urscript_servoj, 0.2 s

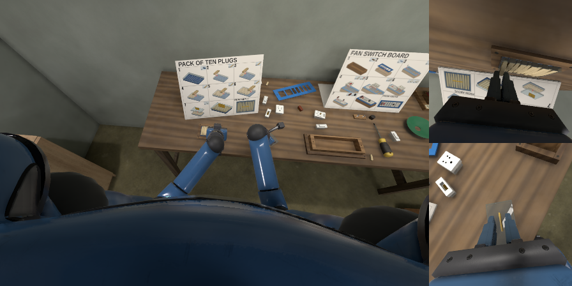R joints -14 1 102 -32 -87 -117, 507 -227 36, 35 -45 -82, -78 -62 0, 22. L joints -31 -1 97 -30 -55 40, 551 37 35, 76 1 -65, -2 100 0, 8. Torso joints 685. Base. Camera 92 6 789, 44 5 -90, 11 -99 0
servoj([-0.2525, 0.0113, 1.7772, -0.5535, -1.5231, -2.0397]) # right
rq_move(195) # right
servoj([-0.5416, -0.0157, 1.6863, -0.5171, -0.9538, 0.7035]) # left
rq_move(233) # left
set_torso([0.685])
set_base([0.000, 0.000, 0.0000])

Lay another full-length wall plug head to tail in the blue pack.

servoj([-0.2400, 0.0140, 1.7503, -0.5516, -1.4935, -2.0374]) # right
servoj([-0.5411, -0.0183, 1.6810, -0.5187, -0.9484, 0.7070]) # left
rq_move(236) # left
